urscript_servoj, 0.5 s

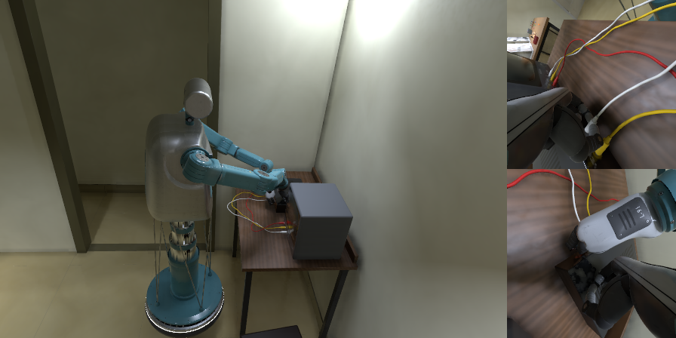R joints 72 -2 -98 49 59 -45 -30, 586 4 62, 43 -41 -81, 16 91 -38, 0, tips 17 39 106, 20 48 107, 7 45 63. L joints 50 18 -64 68 60 -58 -71, 521 85 20, 36 20 -91, 18 94 28, 0, tips 19 -35 105, 19 -55 108, 7 -44 63. Torso joints 366. Base. Camera -92 -1327 1149, 28 81 -51, 96 -27 8
servoj([1.2621, -0.0263, -1.7125, 0.8507, 1.0234, -0.7874, -0.5301]) # right
rq_move(255) # right
set_thumb([0.017, 0.039, 0.106]) # right
set_index([0.020, 0.048, 0.107]) # right
set_middle([0.007, 0.045, 0.063]) # right
servoj([0.8790, 0.3197, -1.1141, 1.1869, 1.0508, -1.0093, -1.2352]) # left
rq_move(255) # left
set_thumb([0.019, -0.035, 0.105]) # left
set_index([0.019, -0.055, 0.108]) # left
set_middle([0.007, -0.044, 0.063]) # left
set_torso([0.366])
set_base([0.000, 0.000, 0.0000])

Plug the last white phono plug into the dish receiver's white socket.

servoj([1.2463, -0.0442, -1.7199, 0.8070, 1.0306, -0.7815, -0.5536]) # right
rq_move(254) # right
set_thumb([0.020, 0.055, 0.097]) # right
set_index([0.022, 0.037, 0.098]) # right
servoj([0.9065, 0.2854, -1.1019, 1.0979, 1.0807, -1.0018, -1.2951]) # left
set_thumb([0.020, -0.048, 0.098]) # left
set_index([0.022, -0.041, 0.099]) # left
set_base([0.000, 0.000, 0.0001])
